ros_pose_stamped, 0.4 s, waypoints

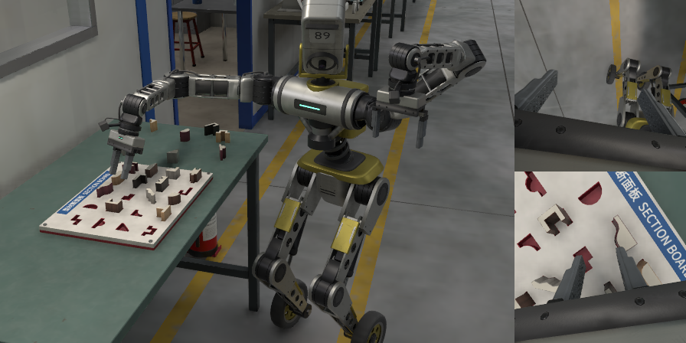R 583 -374 89, 40 -2 -92, -4 -100 0, 43. L 302 385 294, 0 0 -100, 0 -100 0, 110. Base. Camera 1714 1011 907, -72 -55 -42, -60 80 -1
right_pose: {position: {x: 0.5830, y: -0.3744, z: 0.0892}, orientation: {x: 0.978, y: -0.021, z: 0.206, w: 0.003}}
right_gripper: {position: 0.0429}
left_pose: {position: {x: 0.3025, y: 0.3848, z: 0.2944}, orientation: {x: 1.000, y: 0.001, z: 0.001, w: 0.000}}
left_gripper: {position: 0.1100}
base: {forward: 0.0000, left: 0.0000, turn_left: 0.000}

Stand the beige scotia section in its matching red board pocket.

right_pose: {position: {x: 0.5001, y: -0.4381, z: 0.0881}, orientation: {x: 0.944, y: -0.273, z: 0.179, w: 0.052}}
left_pose: {position: {x: 0.3024, y: 0.3847, z: 0.2941}, orientation: {x: 1.000, y: 0.000, z: 0.001, w: 0.000}}
